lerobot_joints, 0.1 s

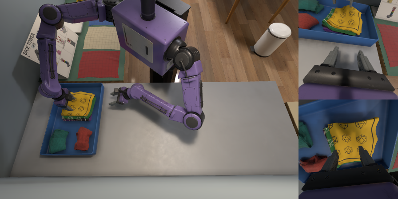R joints 105 27 49 81 -47 -73 -68, 562 -179 881, -4 0 -100, -77 -64 3, 64. L joints 35 45 96 129 -11 52 34, 369 -28 855, 51 -63 -59, -78 -63 0, 59. Torso joints 778. Base. Camera 519 434 1757, -30 -29 -91, -67 75 -1
{"right_j1.pos": 105.4, "right_j2.pos": 27.2, "right_j3.pos": 49.0, "right_j4.pos": 80.8, "right_j5.pos": -46.6, "right_j6.pos": -73.0, "right_j7.pos": -67.7, "right_grip.pos": 68, "left_j1.pos": 35.0, "left_j2.pos": 45.4, "left_j3.pos": 96.4, "left_j4.pos": 129.4, "left_j5.pos": -11.1, "left_j6.pos": 52.2, "left_j7.pos": 34.0, "left_grip.pos": 63, "t1.pos": 777.8, "forward.pos": 0.0, "left.pos": 0.0, "turn_left.pos": 0.0}

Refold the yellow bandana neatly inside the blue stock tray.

{"right_j1.pos": 100.3, "right_j2.pos": 23.6, "right_j3.pos": 52.1, "right_j4.pos": 65.7, "right_j5.pos": -41.8, "right_j6.pos": -76.8, "right_j7.pos": -76.9, "right_grip.pos": 64, "left_j1.pos": 35.0, "left_j2.pos": 45.4, "left_j3.pos": 96.4, "left_j4.pos": 129.4, "left_j5.pos": -11.1, "left_j6.pos": 52.1, "left_j7.pos": 34.0, "left_grip.pos": 63, "t1.pos": 777.8, "forward.pos": 0.1, "left.pos": 0.0, "turn_left.pos": 0.0}
